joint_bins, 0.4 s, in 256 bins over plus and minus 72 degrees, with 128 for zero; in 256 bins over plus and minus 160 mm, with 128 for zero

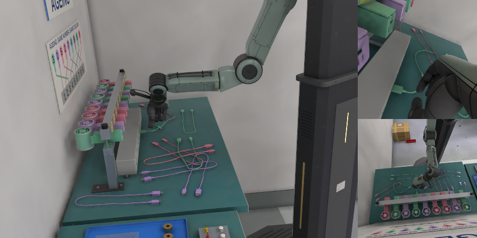R joints -57 17 73 -35 -85 104, 478 398 53, 10 20 -97, 76 -65 -6, 4, tips 22 40 128, 24 73 130, 7 52 89, -13 48 80. Torso joints 779. Base. Camera -916 1089 713, 80 -47 -38, -53 -84 -7

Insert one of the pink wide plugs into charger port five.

117 133 119 125 111 162 7 128 128 128 128 128 128 128 128 128 128 128 128 128 128 128 128
